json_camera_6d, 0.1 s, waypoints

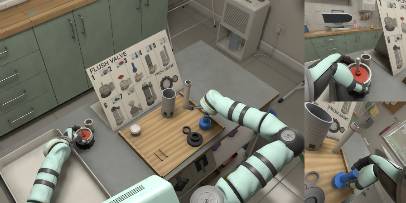R 228 48 1324, 0 66 75, 26 -72 64, 28, tips 12 19 104, 20 60 105, 6 59 106. L -286 141 1317, 56 19 81, 57 62 -54, 62, tips 13 -2 105, 18 -77 105, 3 -77 105. Base. Camera 1129, 0 -66 -75
{"right": {"position": [0.228, 0.048, 1.324], "rotation": [-0.966, -0.194, 0.169, 0.257, -0.722, 0.642], "gripper": 0.028, "thumb": [0.012, 0.019, 0.104], "index": [0.020, 0.060, 0.105], "middle": [0.006, 0.059, 0.106]}, "left": {"position": [-0.286, 0.141, 1.317], "rotation": [0.601, -0.764, -0.236, 0.570, 0.616, -0.544], "gripper": 0.062, "thumb": [0.013, -0.002, 0.105], "index": [0.018, -0.077, 0.105], "middle": [0.003, -0.077, 0.105]}, "base": [0.000, 0.000, 0.000]}

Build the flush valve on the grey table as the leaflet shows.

{"right": {"position": [0.228, 0.048, 1.324], "rotation": [-0.968, -0.187, 0.169, 0.253, -0.725, 0.641], "gripper": 0.020, "thumb": [0.013, 0.023, 0.104], "index": [0.020, 0.056, 0.105], "middle": [0.006, 0.055, 0.105]}, "left": {"position": [-0.286, 0.142, 1.317], "rotation": [0.601, -0.764, -0.237, 0.570, 0.616, -0.543], "gripper": 0.048, "thumb": [0.014, -0.030, 0.102], "index": [0.017, -0.059, 0.105], "middle": [0.003, -0.068, 0.104]}, "base": [0.000, 0.001, 0.000]}
